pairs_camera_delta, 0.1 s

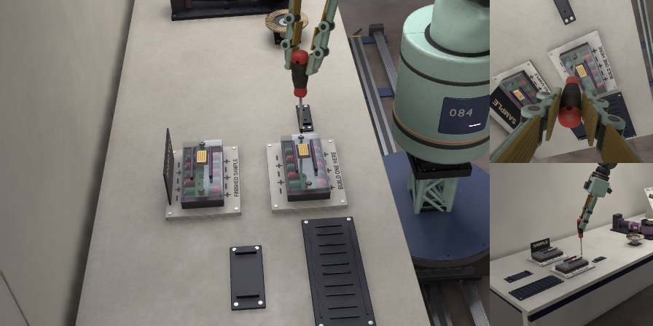R 112 -200 1233, -14 91 39, 86 30 -41, 32. Camera 933, -6 -73 -68

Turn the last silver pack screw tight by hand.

position x=+0 y=+2 z=+2 rotation rx=+0.0 ry=+0.0 rz=+0.1 grip=-9
